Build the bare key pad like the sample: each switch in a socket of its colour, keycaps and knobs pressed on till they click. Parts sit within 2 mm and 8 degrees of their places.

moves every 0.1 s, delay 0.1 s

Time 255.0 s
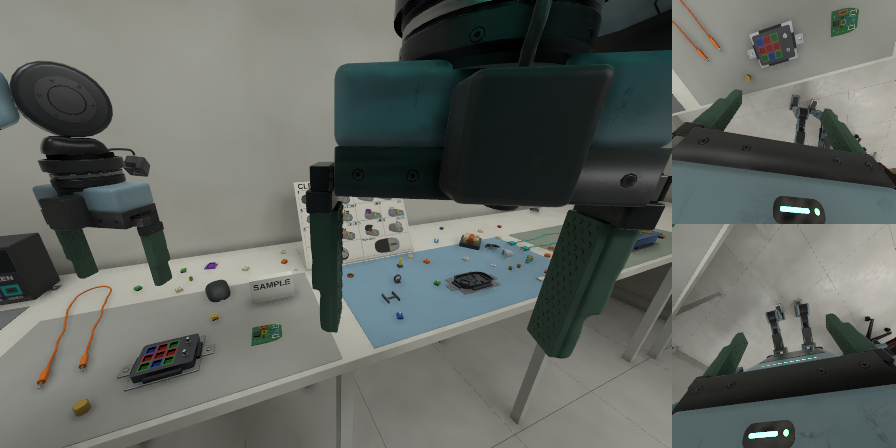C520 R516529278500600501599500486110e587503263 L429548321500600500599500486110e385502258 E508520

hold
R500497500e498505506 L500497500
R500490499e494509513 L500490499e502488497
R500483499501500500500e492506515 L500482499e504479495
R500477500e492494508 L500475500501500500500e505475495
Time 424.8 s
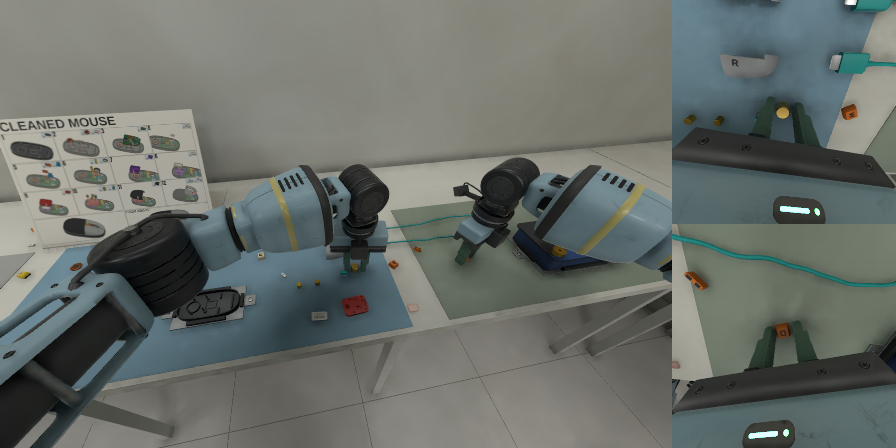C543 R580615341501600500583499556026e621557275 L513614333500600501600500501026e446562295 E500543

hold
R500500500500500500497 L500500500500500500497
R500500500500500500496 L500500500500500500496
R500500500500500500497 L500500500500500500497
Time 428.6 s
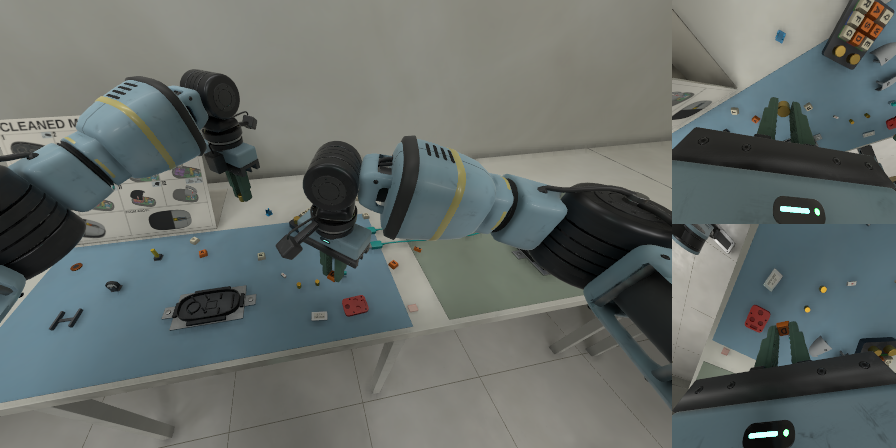C543 R501598317500600500415500553016e576550297 L448585362500600500585500447017e416544293 E500543

hold
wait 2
B501502501
B501505503
B502507505
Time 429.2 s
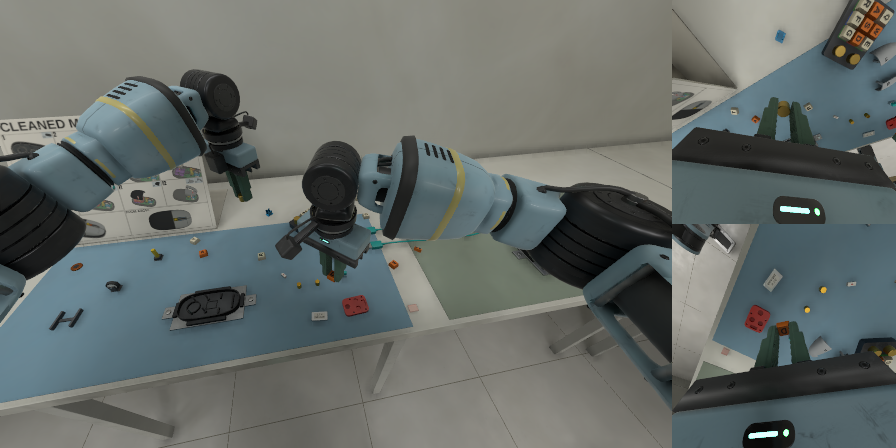C543 R501598317500600500415500553016e575550297 L448585362500600500585500447017e415544293 E500543

B503509506
B503511507
B504513509
B505515511
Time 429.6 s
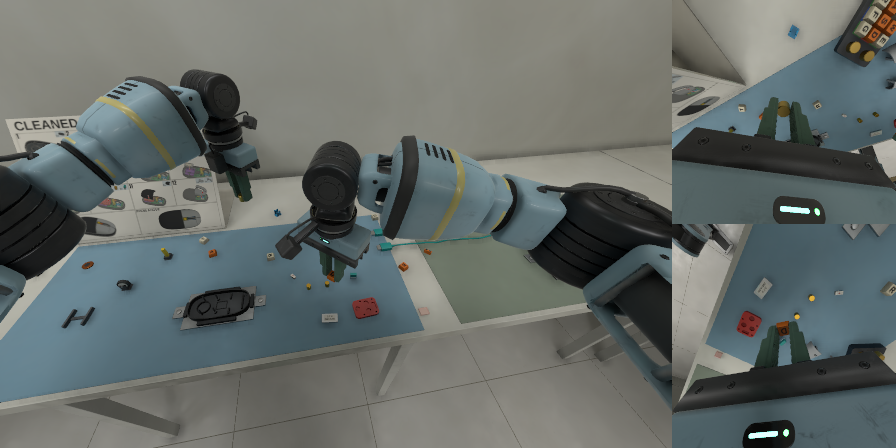C543 R501598317500600500415500553016e575550297 L448585362500600500585500447017e415544293 E500543

B505517512
B506519513
B506521514
B507524516
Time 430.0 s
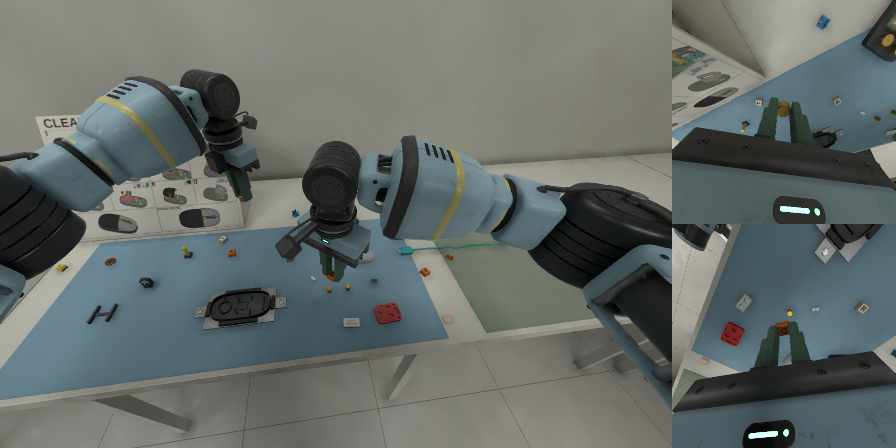C543 R501598317500600500415500553016e574550298 L448585362500600500585500447017e414544293 E500543

B507525517
B508527518
B508528519
B509530520
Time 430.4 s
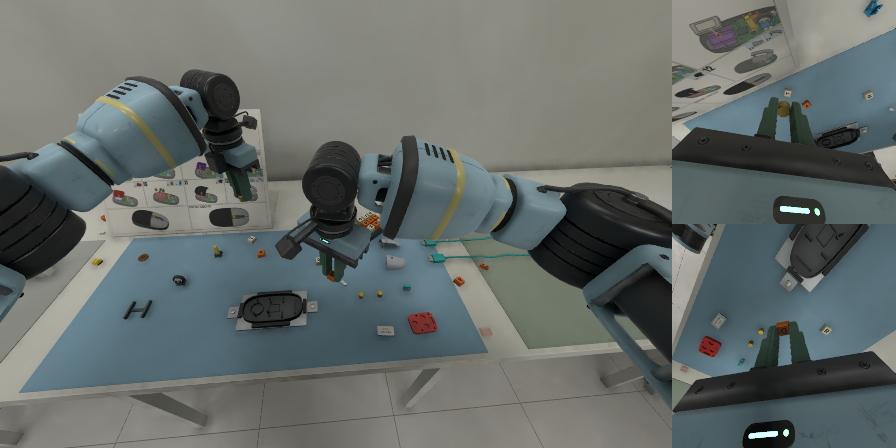C543 R501598317500600500415500553016e576550297 L448585362500600500585500447017e416544293 E500543

B509531521
B509533522
B510534523
B510535524
